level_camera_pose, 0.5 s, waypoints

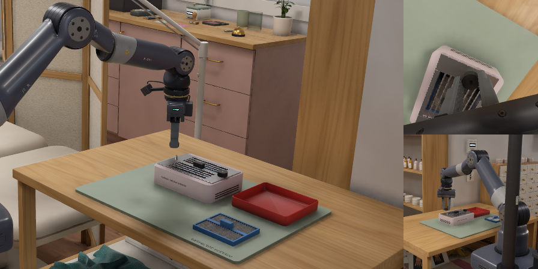R -40 576 1744, 1 100 0, -3 0 100, 24. Camera 688, 2 30 95, 100 -6 0
R490644686501600500497500600024

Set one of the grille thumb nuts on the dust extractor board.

R484646691500600501579500561000
